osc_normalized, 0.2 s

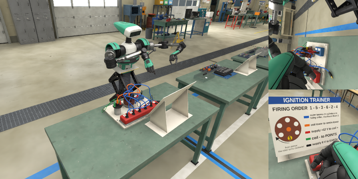R 495 -44 299, 27 38 -88, 81 -58 0, 15, tips 15 26 124, 15 69 125, 6 43 74, -10 40 66, -21 39 59. L 449 291 307, 47 -31 -82, 55 84 0, 16, tips 15 -25 124, 15 -69 125, 6 -43 74, -10 -40 66, -21 -39 59. Base. Camera 1501 -1133 917, -67 57 -48, 63 78 4

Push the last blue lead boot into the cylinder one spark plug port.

[0.107, 0.062, -0.264, 0.000, 0.000, 0.000, 0.68, 0.000, 0.000, 0.000, 0.000, 0.000, 0.000, 0.000, 0.000, 0.000, 0.000, 0.000, 0.000, 0.000, 0.000, 0.000, 0.000, 0.000, 0.000, 0.000, 0.000, 0.000, 0.67, 0.000, 0.000, 0.000, 0.000, 0.000, 0.000, 0.000, 0.000, 0.000, 0.000, 0.000, 0.000, 0.000, 0.000, 0.000, 0.000, 0.000, 0.000]
